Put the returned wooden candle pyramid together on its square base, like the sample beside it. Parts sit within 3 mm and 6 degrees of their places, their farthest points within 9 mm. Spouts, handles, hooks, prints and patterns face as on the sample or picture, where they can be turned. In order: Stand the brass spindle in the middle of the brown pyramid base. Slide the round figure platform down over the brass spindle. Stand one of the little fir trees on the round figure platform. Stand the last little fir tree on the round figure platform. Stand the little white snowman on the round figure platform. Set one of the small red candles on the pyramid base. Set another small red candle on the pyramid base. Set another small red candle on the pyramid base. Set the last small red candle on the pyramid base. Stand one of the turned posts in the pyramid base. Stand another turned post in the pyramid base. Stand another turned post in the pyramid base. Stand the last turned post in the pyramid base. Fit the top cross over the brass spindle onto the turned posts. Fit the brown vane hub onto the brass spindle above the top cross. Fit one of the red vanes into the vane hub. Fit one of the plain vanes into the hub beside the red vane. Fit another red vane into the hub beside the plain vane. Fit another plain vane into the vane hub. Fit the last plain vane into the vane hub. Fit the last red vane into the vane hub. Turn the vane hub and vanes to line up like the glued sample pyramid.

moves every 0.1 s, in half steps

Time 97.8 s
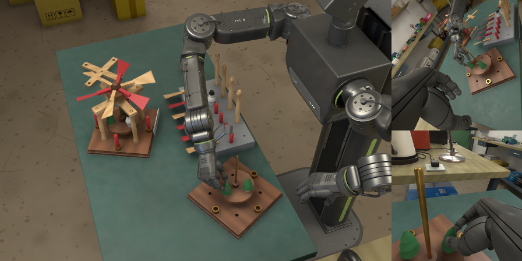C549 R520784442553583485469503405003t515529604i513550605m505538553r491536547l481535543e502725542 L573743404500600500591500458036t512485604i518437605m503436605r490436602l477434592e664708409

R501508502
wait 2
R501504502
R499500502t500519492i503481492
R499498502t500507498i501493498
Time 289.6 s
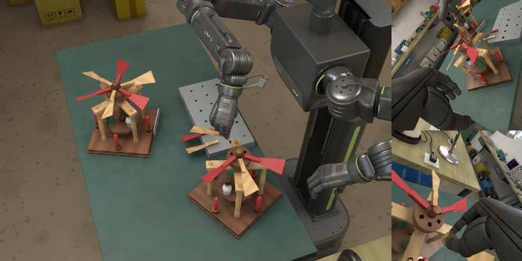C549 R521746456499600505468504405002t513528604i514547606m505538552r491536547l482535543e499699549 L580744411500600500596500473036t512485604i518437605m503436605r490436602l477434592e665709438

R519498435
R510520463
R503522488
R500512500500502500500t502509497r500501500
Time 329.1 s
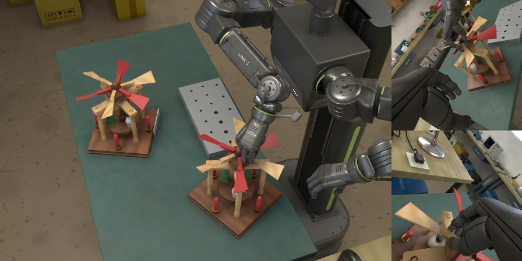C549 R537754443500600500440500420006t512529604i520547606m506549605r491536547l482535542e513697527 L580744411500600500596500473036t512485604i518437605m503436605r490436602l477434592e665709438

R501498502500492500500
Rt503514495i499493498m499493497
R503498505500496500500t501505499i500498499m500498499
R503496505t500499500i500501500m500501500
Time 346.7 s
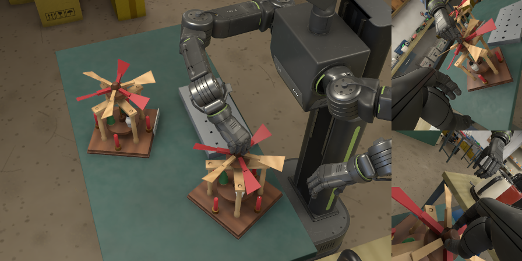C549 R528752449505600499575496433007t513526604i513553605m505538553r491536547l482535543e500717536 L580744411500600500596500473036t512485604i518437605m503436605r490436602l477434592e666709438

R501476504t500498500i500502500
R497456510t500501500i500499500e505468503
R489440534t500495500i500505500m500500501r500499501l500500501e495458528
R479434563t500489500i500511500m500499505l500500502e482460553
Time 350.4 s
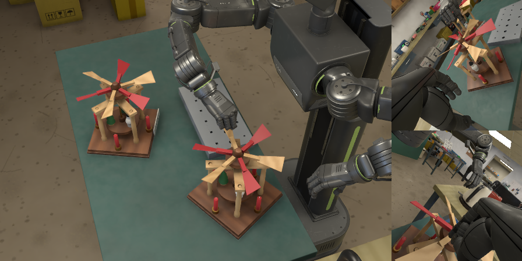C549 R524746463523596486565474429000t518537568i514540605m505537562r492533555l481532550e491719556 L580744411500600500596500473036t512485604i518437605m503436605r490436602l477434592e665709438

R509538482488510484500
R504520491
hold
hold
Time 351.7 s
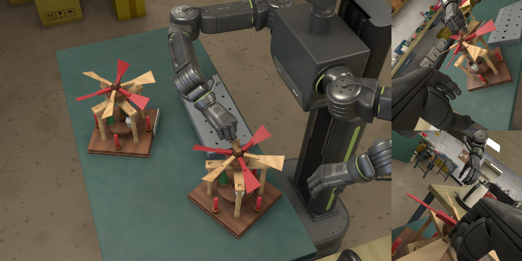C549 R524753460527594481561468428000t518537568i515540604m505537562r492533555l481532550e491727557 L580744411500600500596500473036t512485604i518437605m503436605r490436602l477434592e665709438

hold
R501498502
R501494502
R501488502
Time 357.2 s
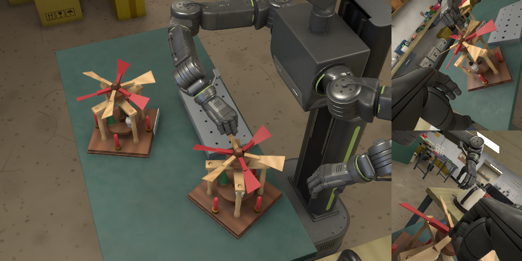C549 R525746460528594481561468428000t518537568i514540605m505537562r492533555l481532550e491722556 L580744411500600500596500473036t512485604i518437605m503436605r490436602l477434592e666709438

R503462497i500499500
hold
hold
R501498502
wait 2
Rt500500507i499507502
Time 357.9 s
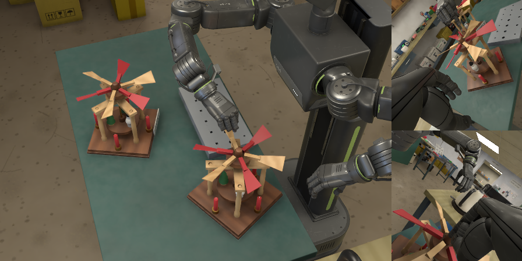C549 R525742459528594481561467428000t518537568i514540605m505537562r492533555l481532550e492720555 L580744411500600500596500473036t512485604i518437605m503436605r490436602l477434592e665709438

Rt498493525i498523504
Rt496473535i498539501l501501500
Rt495457528i499540497
Rt497461513i500529496
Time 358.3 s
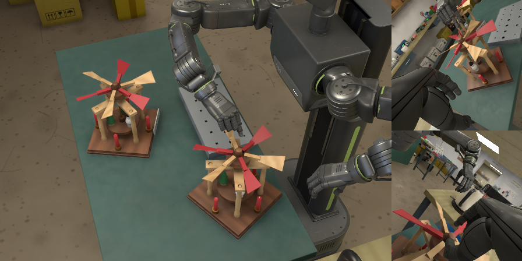C549 R525742459528594481561467428016t515524598i512567608m505537562r492533555l481533550e492720555 L580744411500600500596500473036t512485604i518437605m503436605r490436602l477434592e665709438

Rt499475501
Rt500489498
hold
hold
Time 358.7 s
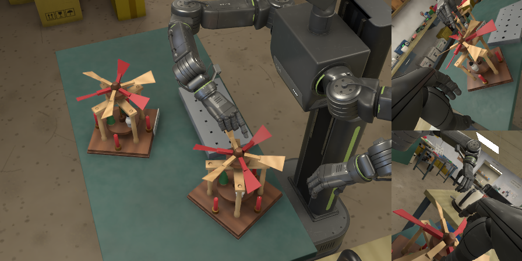C549 R525742459528594481561467428060t513490604i513589604m505537562r492533555l482533550e492720555 L580744411500600500596500473036t512485604i518437605m503436605r490436602l477434592e665709438

R502500499501500502500t500505501i500494501
R503500497503500505500t500511501i500488501
R506500493504500507500t500516501i500484501
R506500493504500507500t499513500i500486500
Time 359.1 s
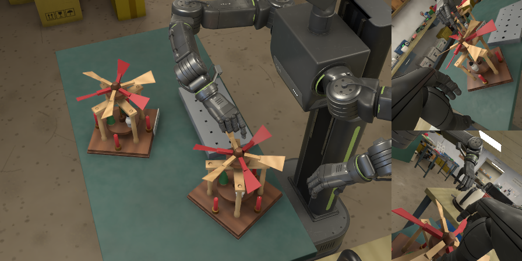C549 R525743458525595483562471427041t513502605i513575605m505537562r492533555l482533550e492719554 L580744411500600500596500473036t512485604i518437605m503436605r490436602l477434592e665709438

R506502491506500510500t499512500i500486500
R507504489508500510500t500513500i500489500
R508504486509500513500t501512499i501490499l501500499
R508504484509500515500t501500500i500499500l501500500
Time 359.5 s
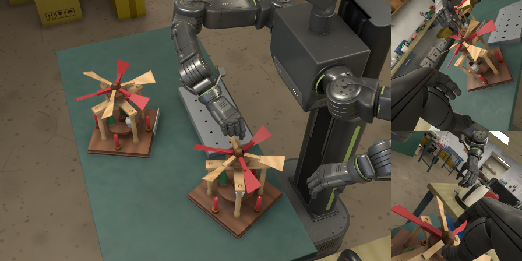C549 R526743456519597488564478426020t513516604i513561605m505537562r492533555l482533550e494716550 L580744411500600500596500473036t512485604i518437605m503436605r490436602l477434592e665709438

R511504482509500515500t500502500i500499500
R509504482509500515500t500510499i501490499r500500499l500500499
R508504484509500515500t502527493i503474492m500500497r500500498l500500498
R508504484509500515500t500501500i500501500m500500501r500501500l500500501
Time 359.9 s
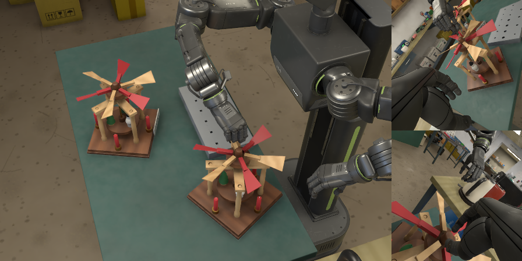C549 R527745452511599493566488425000t514531602i514546601m505537561r492533554l482533549e497712545 L580744411500600500596500473036t512485604i518437605m503436605r490436602l477434592e665709438

R510504486509500515500t500492501i499510502m500500501r500500501l500500501
R510502486507500512500
R507502489506500510500t499493501
R504502491504502507500
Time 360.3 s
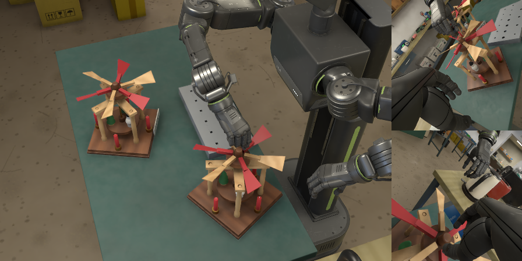C549 R528745450504600497566495425018t513518604i513560605m505537562r492533555l482533550e500709540 L580744411500600500596500473036t512485604i518437605m503436605r490436602l477434592e665709438

R504502493504502507500e512482487
R505500495504500507500
hold
R504500501
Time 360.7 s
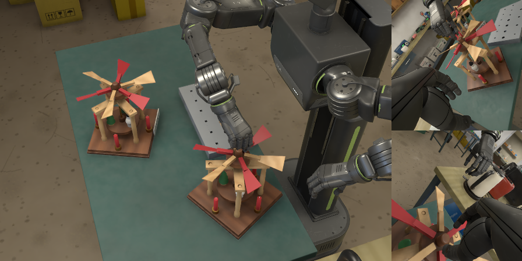C549 R528746448500600500566500425019t513517604i513561605m505537562r492533555l482533550e501706538 L580744411500600500596500473036t512485604i518437605m503436605r490436602l477434592e666708438

hold
hold
R501512502
R501524502t500503500i500498500
R501532502t500505500i500496500
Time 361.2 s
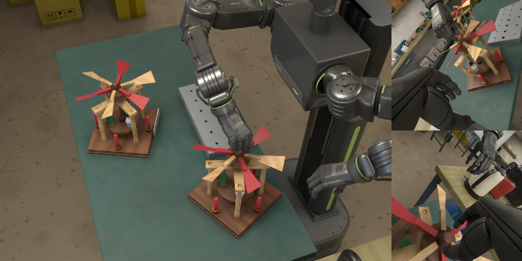C549 R528748448500600500566500425017t513518604i513560605m505537562r492533555l482533550e501707537 L580744411500600500596500473036t512485604i518437605m503436605r490436602l477434592e666708438

R501532504t500505500
R501522504t500505500i500496500
Rt500504500i500496500
Rt500504500i500496500
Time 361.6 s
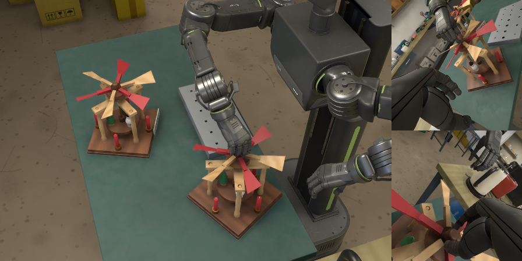C549 R528752448500600500566500425010t513524604i513556605m505537562r492533555l482533550e500709538 L580744411500600500596500473036t512485604i518437605m503436605r490436602l477434592e666708438

Rt500504500i500496500
Rt500504500i500496500
Rt500501500i500499500
Rt500505498i500495498m500500499r500500499l500500499
Rt501509497i501491497m500500497r500500498l500500498
R502500507t501512496i502488496r500500497l501500498
R503500511m500500497l501500498
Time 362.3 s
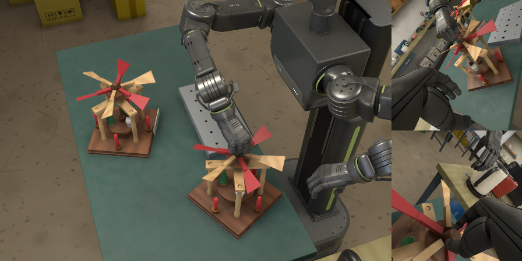C549 R529752449500600500566500425005t513527604i513552605m505537560r492533553l482533548e500709538 L580744411500600500596500473036t512485604i518437605m503436605r490436602l477434592e666708438

Rm500500497r500500498l501501498
Rr500500498
Rm500500497r500500498l500500498
Rr500500498l500500498
hold
Rm500500498r500500498l500500498
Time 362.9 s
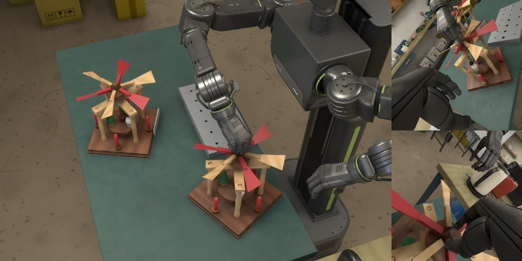C549 R529752449500600500566500425005t512527604i513552605m505537556r492533550l482534545e500709539 L580744411500600500596500473036t512485604i518437605m503436605r490436602l477434592e666708438

R502496501
R501496496
R501496496500496500500m500501498r500501499l500501499
R501496498500494500500
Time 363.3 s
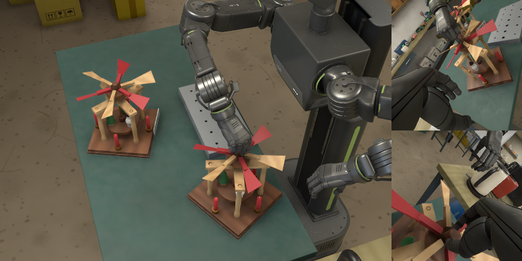C549 R529752449500600500567500426006t513527604i513552605m506538553r492534548l482534543e500710538 L580744411500600500596500473036t512485604i518437605m503436605r490436602l477434592e666708438

R501498502
hold
R501500504t502511497r500501499
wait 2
R501498502t501506498i501494498
Rt499500500i500499500r500499500
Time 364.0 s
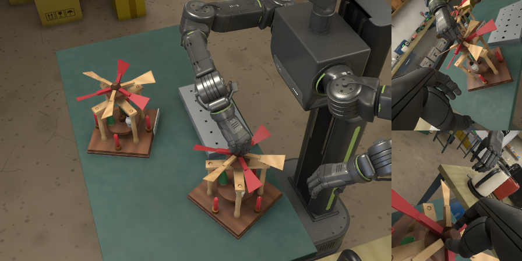C549 R528752449500600500568500427006t513526604i513553605m506538553r492535547l482535543e500710537 L580744411500600500596500473036t512485604i518437605m503436605r490436602l477434592e666708438

R501496502t500499500i500501500
R501494502t500499500i500502500
R501476502t500498500i500502500
R500456508t500501500i500499500e505476503
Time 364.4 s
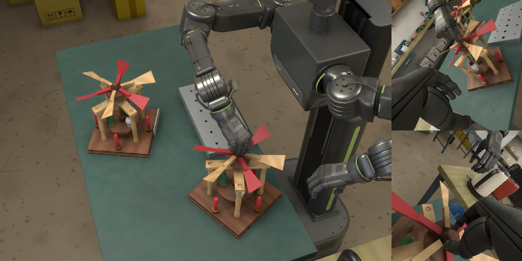C549 R528750449500600500568500427009t513524604i513555605m506538553r492534547l482535543e500710537 L580744411500600500596500473036t512485604i518437605m503436605r490436602l477434592e666708438

R491438533t500495500i500504500m500500501r500500501l500500501e495468526
R482434561t500489500i500511500m500499504r500500503l500500502e483464556
R474436590t500483500i499517500m500498506r500500506l500499502e475466580
R471442602t500481500i499519500m500499506l501499505e474472592
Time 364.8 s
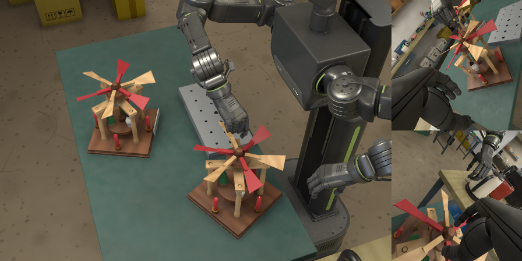C549 R525739459500600500568500427027t512512605i513568605m506537557r492534552l482534545e498704545 L580744411500600500596500473036t512485604i518437605m503436605r490436602l477434592e666708438

R474452590t500481500i500519500m500500505r500499503e479482581
R480464569t500481499i500517499m500500504r500500502l500500503e486490561
R489480541t500486498i500512498e493496533
Rl500500501e498496514
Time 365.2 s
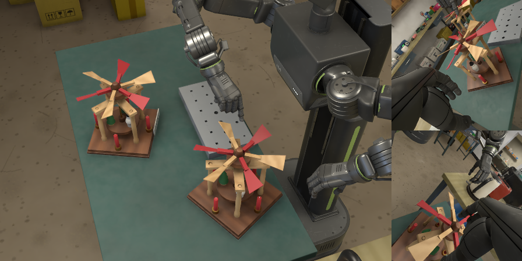C549 R522734470500600500568500427057t512492604i512587604m506536562r492534554l482534549e495701557 L580744411500600500596500473036t512485604i518437605m503436605r490436602l477434592e666709438

R500498506500498500500t500497499r499500501l500499501
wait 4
R501498502
hold
hold
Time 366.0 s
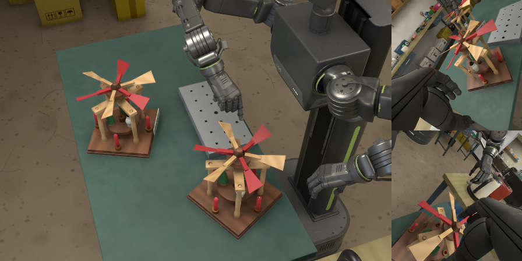C549 R522733470500600500569500427060t512489603i512587604m506536562r491533555l482533550e495701558 L580744411500600500596500473036t512485604i518437605m503436605r490436602l477434592e666708438

hold
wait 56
Rt510505502i501505498m500500504r500500501
Rt538529499i504517492m499506523r500499511l500500504
Rt550555485i507524486m497540543r498518539l498504521
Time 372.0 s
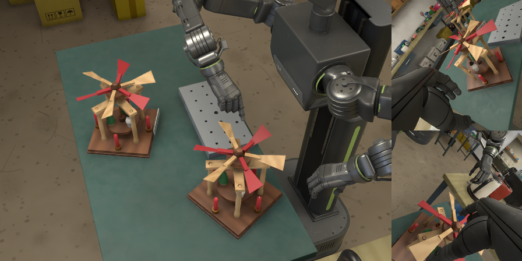C549 R522733470500600500569500427056t526495605i514592603m505536569r491533558l482532551e495701558 L580744411500600500596500473036t512485604i518437605m503436605r490436602l477434592e666708438

Rt537574468i508529478m499578529r494560542l491532537
Rt500574460i506519484m499581503r494587514l487563523
Rt484550469i504510490m499553484r496572489l487563503
Rt487522486i502503497r499535481l489538488
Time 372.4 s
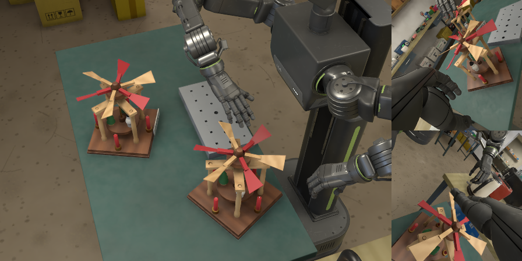C549 R522733470500600500569500427024t553584563i522619584m504622592r485617587l469593580e495701558 L580744411500600500596500473036t512485604i518437605m503436605r490436602l477434592e666708438

Rt495502500i498493507m500499500r500508493
Rt498489509i493470521m499472513r501484511l499497502
Rt490478512i492442523m500430505r503442515l503473512
Rt480468508i495435514m501422475r506419488l511442499
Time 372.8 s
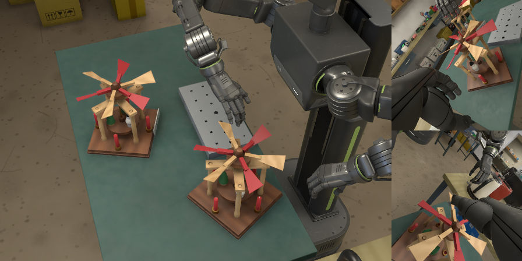C549 R522733470500600500569500427000t545571574i514578607m503574604r487582601l470582585e495701558 L580744411500600500596500473036t512485604i518437605m503436605r490436602l477434592e666708438

Rt471463496i499451502m502446461r505435459l513441474
Rt478473494m501480469r504469461l507462466
Rt487485495r501494481l504489474
Rt494494498i500495499m501499494r500499494l503499492
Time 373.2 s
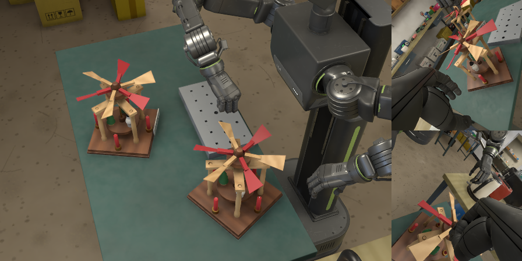C549 R522733470500600500569500427000t520540569i514543606m505537566r492533560l481532553e495701558 L580744411500600500596500473036t512485604i518437605m503436605r490436602l477434592e666708438

R502500501i500497499r500500496l501500496
R505506489497500495500t499499499i500498499r500501496
R511514472496502493500t499499499i500499500l500501498
R518526445491502485500t499499499
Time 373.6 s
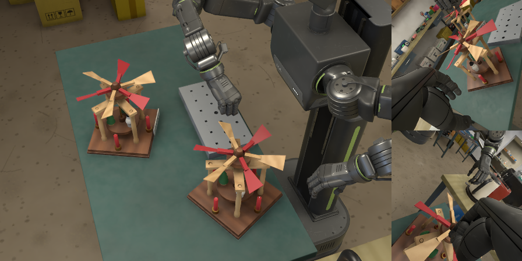C549 R523735467503600498568497427000t518538568i514541605m506537563r492534555l481532550e495702556 L580744411500600500596500473036t512485604i518437605m503436605r490436602l477434592e666708438

R525538422487502480500
R528546408483502477500e507556432
R530550402483504477500
R532548403483504477500
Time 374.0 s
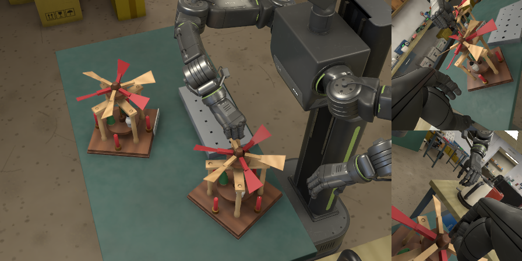C549 R528743450516598490566482427000t518537567i514540605m506537562r492534555l481533550e496711545 L580744411500600500596500473036t512485604i518437605m503436605r490436602l477434592e666709438

R530546407483504477500
R524538424484502481500
R519530443487502486500
R511518468492502492500
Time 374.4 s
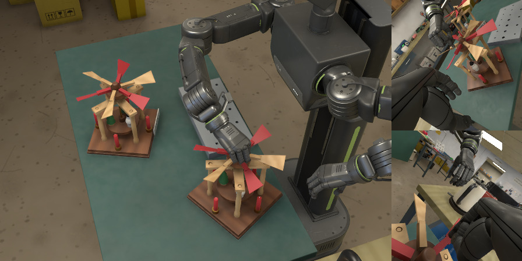C549 R532749437527595482562469428000t518537567i514540605m506537562r492534555l481533550e500722534 L580744411500600500596500473036t512485604i518437605m503436605r490436602l477434592e666709438

hold
hold
hold
R501506502
R501512502
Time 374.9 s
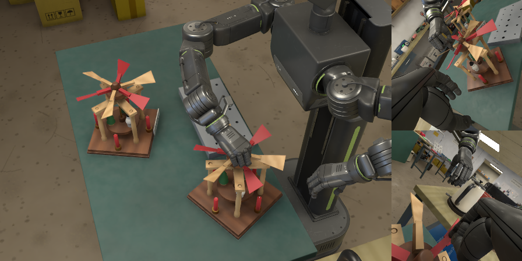C549 R532750436528594481561467428000t518537567i514540605m506537562r492534555l481533550e501724533 L580744411500600500596500473036t512485604i518437605m503436605r490436602l477434592e666709438

R501514502
R501512504e500498500
Re500494500
hold
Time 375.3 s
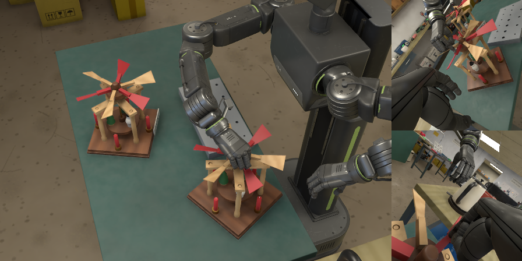C549 R532752436528594481561467428000t518537567i514540605m506537562r492534555l481533550e501725533 L580744411500600500596500473036t512485604i518437605m503436605r490436602l477434592e666709438

hold
hold
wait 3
R501500502
hold
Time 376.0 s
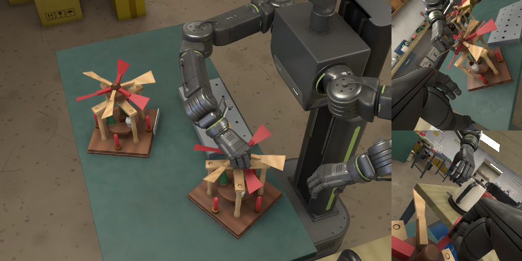C549 R532753436528594481561467428000t518537567i514540605m506537562r492534555l481533550e501724533 L580744411500600500596500473036t512485604i518437605m503436605r490436602l477434592e666708438

hold
R501498502
hold
R499498502
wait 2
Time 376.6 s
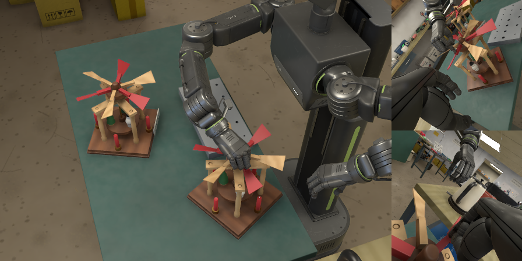C549 R532753436528594481561467428000t518537567i514540605m506537562r492534555l481533550e501725533 L580744411500600500596500473036t512485604i518437605m503436605r490436602l477434592e666708438

hold
hold
R499500502
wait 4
R499498504
hold
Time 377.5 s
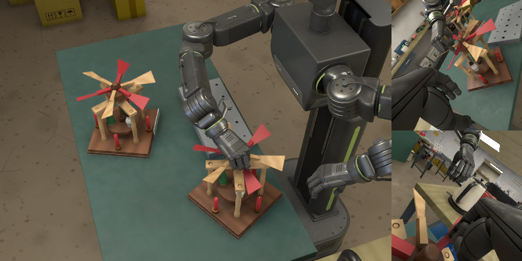C549 R532753436528594481561467428000t518537567i514540605m506537562r492534555l481533550e501725533 L580744411500600500596500473036t512485604i518437605m503436605r490436602l477434592e666708438

hold
R501498502
hold
hold
R503498503
hold
hold
R503500503
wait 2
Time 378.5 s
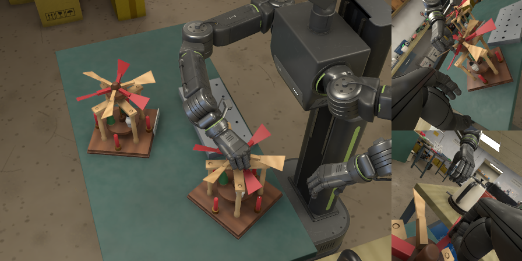C549 R532753436528594481561467428000t518537567i514540605m506537562r492534555l481533550e501725533 L580744411500600500596500473036t512485604i518437605m503436605r490436602l477434592e666708438

hold
hold
R503498505
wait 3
R501496502
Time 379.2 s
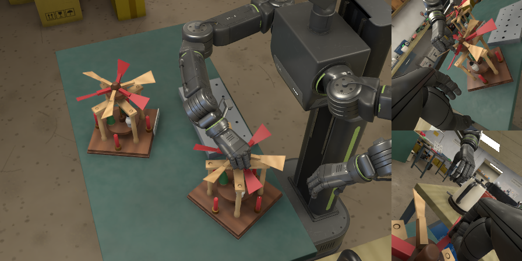C549 R532753436528594481561467428000t518537567i514540605m506537562r492534555l481533550e501725533 L580744411500600500596500473036t512485604i518437605m503436605r490436602l477434592e666708438

R501490502
R500476508
R497460520
R486444546
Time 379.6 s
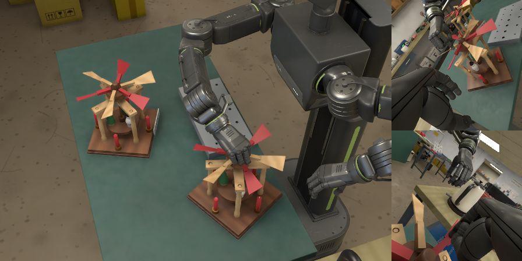C549 R532748437528594481561467428000t518537567i514540605m506537562r492534555l481533550e500723534 L580744411500600500596500473036t512485604i518437605m503436605r490436602l477434592e666708438

R477436573
R472434590e466466576
R472436592e470468577
R477446579e478472569
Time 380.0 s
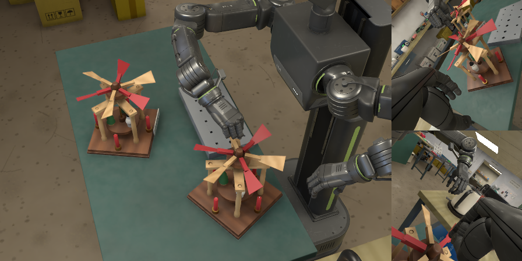C549 R527737451527594480561467428000t518537567i514540605m506537562r492534555l481533550e495718546 L580744411500600500596500473036t512485604i518437605m503436605r490436602l477434592e666708438

R485458558
R491476535
hold
hold
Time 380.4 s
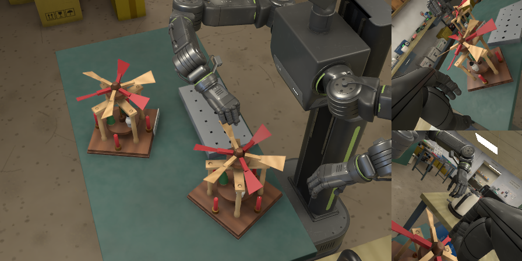C549 R525733457528594481561467428000t518537567i514540605m506537562r492534555l481533550e493715553 L580744411500600500596500473036t512485604i518437605m503436605r490436602l477434592e666708438

hold
hold
R492516498
R480536489
R464562480
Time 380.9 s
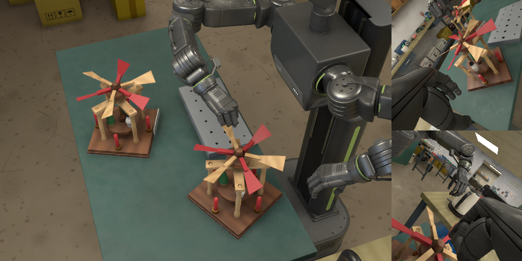C549 R524736456528594481561467428000t518537567i514540605m506537562r492534555l481533550e493717552 L580744411500600500596500473036t512485604i518437605m503436605r490436602l477434592e666708438

R455578474
R459574477
R468558481e506528479
R482532491e504512486
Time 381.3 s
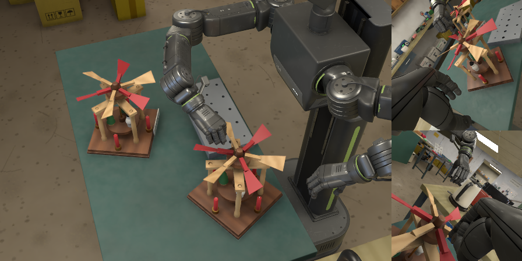C549 R516748452528594481561467428000t518537567i514540605m506537562r492534555l481533550e493725548 L580744411500600500596500473036t512485604i518437605m503436605r490436602l477434592e666708438

hold
R499502502
hold
hold
R501506502
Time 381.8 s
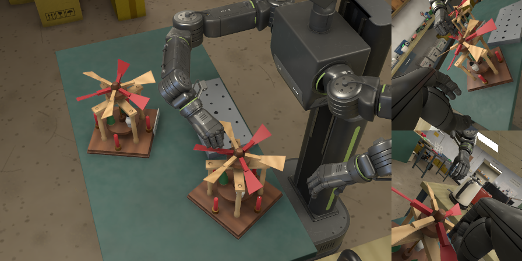C549 R515750451528594481561467428000t518537567i514540605m506537562r492534555l481533550e493725547 L580744411500600500596500473036t512485604i518437605m503436605r490436602l477434592e666708438

R501514502
R501516502
R501512502
R501504504
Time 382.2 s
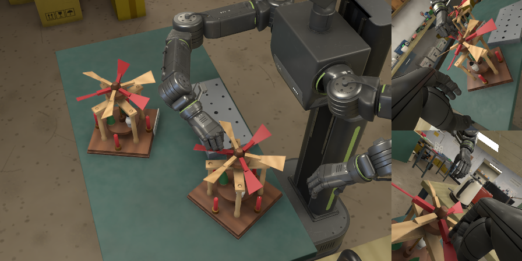C549 R515753451528594481561467428000t518537567i514540605m506537562r492534555l481533550e493727548 L580744411500600500596500473036t512485604i518437605m503436605r490436602l477434592e666708438

hold
R502500507
hold
hold
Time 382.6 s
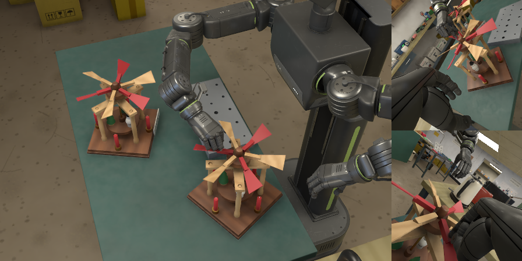C549 R515753451528594481561467428000t518537567i514540605m506537562r492534555l481533550e493727548 L580744411500600500596500473036t512485604i518437605m503436605r490436602l477434592e666708438

hold
R501496502
R501490504
R500474508
